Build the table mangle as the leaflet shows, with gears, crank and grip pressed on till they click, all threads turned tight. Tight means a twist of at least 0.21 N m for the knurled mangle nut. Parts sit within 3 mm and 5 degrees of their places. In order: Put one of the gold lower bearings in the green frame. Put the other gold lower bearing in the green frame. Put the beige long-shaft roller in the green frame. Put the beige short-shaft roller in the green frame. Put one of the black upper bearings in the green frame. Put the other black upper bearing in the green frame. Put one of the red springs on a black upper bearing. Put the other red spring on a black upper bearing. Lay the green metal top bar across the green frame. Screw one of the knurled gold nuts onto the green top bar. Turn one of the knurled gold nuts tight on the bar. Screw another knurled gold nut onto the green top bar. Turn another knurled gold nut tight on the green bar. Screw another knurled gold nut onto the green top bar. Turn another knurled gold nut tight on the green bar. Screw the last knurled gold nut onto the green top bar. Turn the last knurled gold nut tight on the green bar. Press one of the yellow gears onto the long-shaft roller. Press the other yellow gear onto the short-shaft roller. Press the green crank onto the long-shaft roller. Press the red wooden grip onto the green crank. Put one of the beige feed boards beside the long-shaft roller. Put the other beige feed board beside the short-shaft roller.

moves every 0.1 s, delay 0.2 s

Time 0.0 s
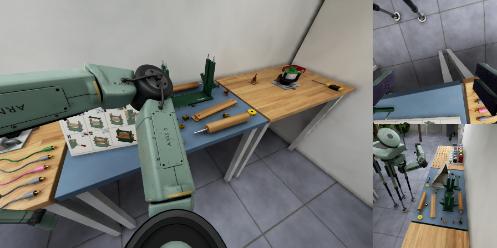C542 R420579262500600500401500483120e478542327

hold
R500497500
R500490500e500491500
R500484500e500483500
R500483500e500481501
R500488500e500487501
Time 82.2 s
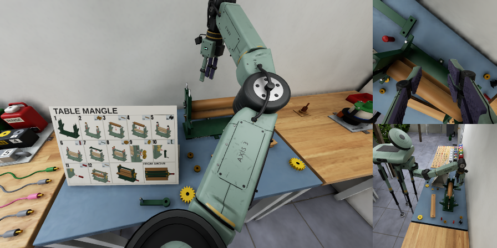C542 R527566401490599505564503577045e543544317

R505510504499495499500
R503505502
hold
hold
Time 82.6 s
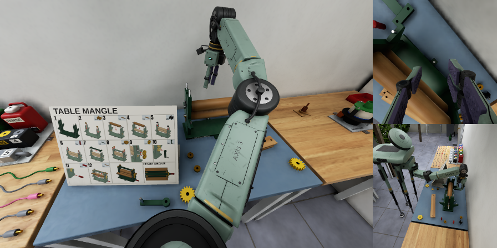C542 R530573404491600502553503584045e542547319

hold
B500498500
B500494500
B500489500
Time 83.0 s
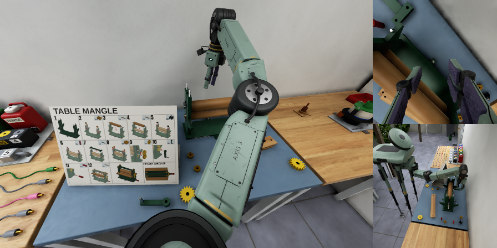C542 R530573404491600502554503584045e542547319

R501500500500499500500 B500483500
B500478500
B500473500
B500469501
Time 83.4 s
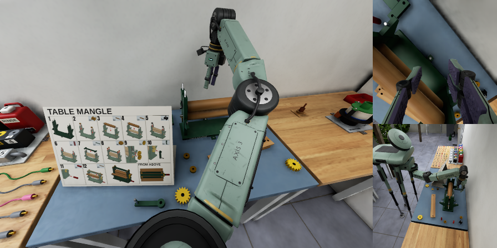C542 R530573404491600502553503585045e542547319

B500465501
B500462500
B500460500
B500460500
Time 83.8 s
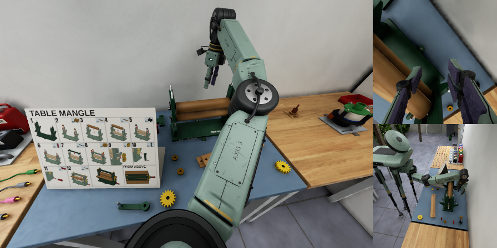C542 R530573404491600502553503585045e542547319

B500459501
B500459501
B500461500
B500463500
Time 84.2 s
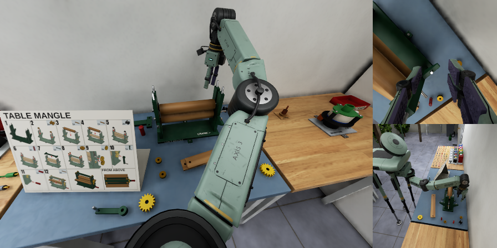C542 R530573404491600502553503585045e541547319

B500466501
B500470501
B500474500
B500478500
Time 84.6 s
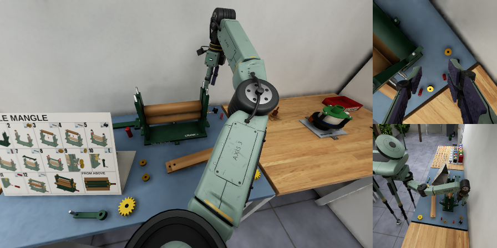C542 R530573404491600502553503585045e542547319

B500484500
B500490500
B500495500
hold
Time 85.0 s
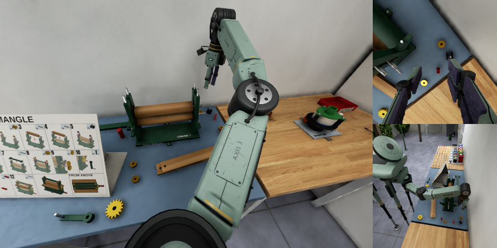C542 R530573404491600502553503585045e542547319

hold
R501505501500499500500
R503512503501497500500
R506523507501495501500
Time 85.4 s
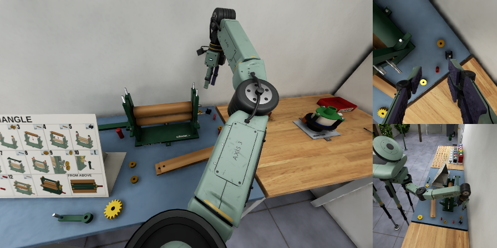C542 R530574404491600502552503585045e542548320

R509532509501493501500
R511542512502490501500
R513547514503488501500
R512544514502489501500
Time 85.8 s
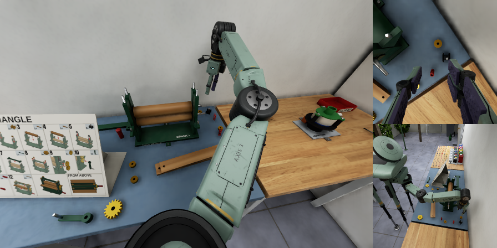C542 R534588408490599503543501590045e545555320

R510536512501492501500
R507525509501494500500
R505515505501496500500
R503505502
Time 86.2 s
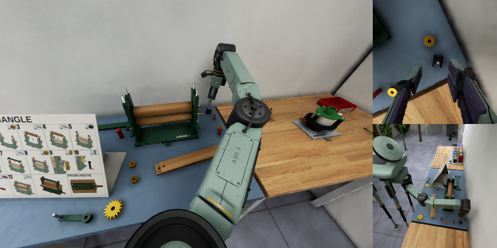C542 R538604413488599503530500595045e545563323

R501501501
hold
hold
R500502499501502499500
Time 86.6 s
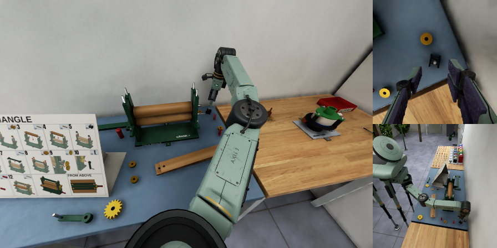C542 R539606414488599504529500596045e545564323

R500504499502505499500
R499510498502509499500
R498516498503511499500
R498525500502508499500
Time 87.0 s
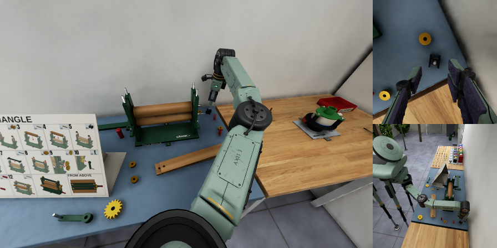C542 R539608413489599507536497593045e549565321

R497530502501504500500
R497526502
R499515501500500500460
R499506500500501500460
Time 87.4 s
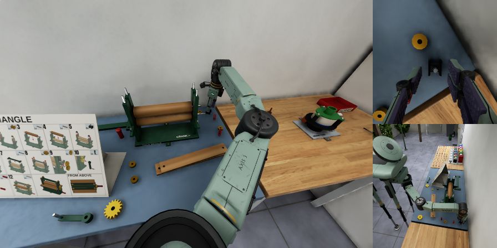C542 R538619414491599510543495590045e553571319

R499502501500502500460
R500500501500502500462
hold
hold
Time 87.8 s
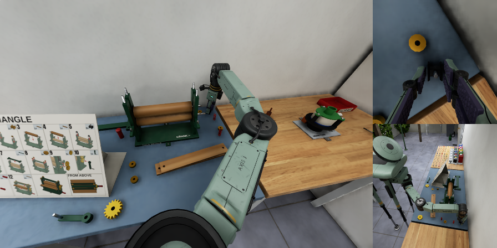C542 R537621414491599510545495589025e552572319

R500497499
R501494499
R501489498501500500500
R500482496502502500500
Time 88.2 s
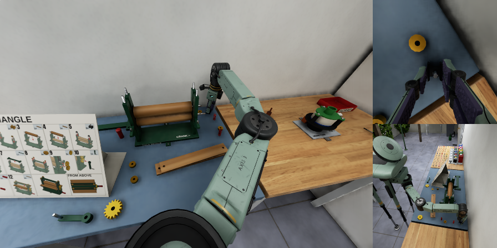C542 R537619414491599510545495589025e553571319

R497472492503506501500
R494463488505509501500
R493455485507512501500
R491452483508514502500
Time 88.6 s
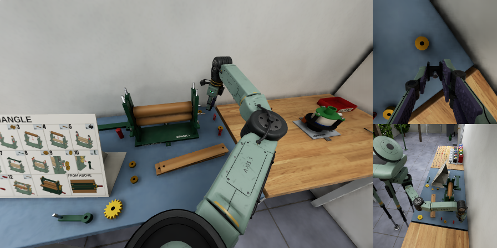C542 R536608411492598516552490585024e558566314

R490451482507515503500
R490451482505516504500
R490449481504516504500
R489449481502516504500
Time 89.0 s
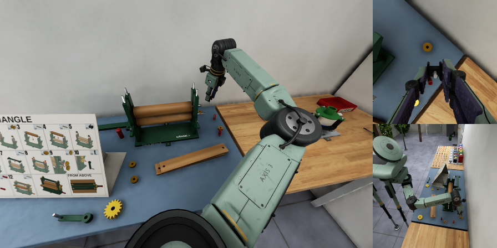C542 R532586403494596529571484569024e564556304

R488450480500516504500
R486451479499516504500
R483456476497516504500e490476496
R481462472494516504500
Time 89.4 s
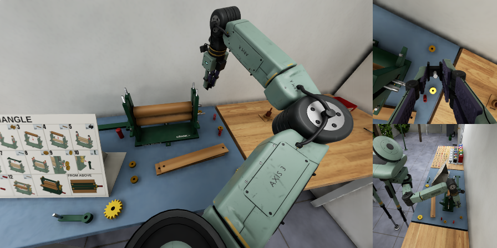C542 R527564394496595532586487549024e562543299

R479471467492516504500
R478483466491515503500
R479502473491513502500
R480516482491510501500
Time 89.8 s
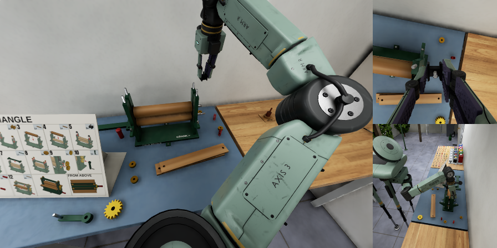C542 R518551380497597523596496527024e559534297

R485521491492507501500
R491516496495503501500
R496509498
R499503500
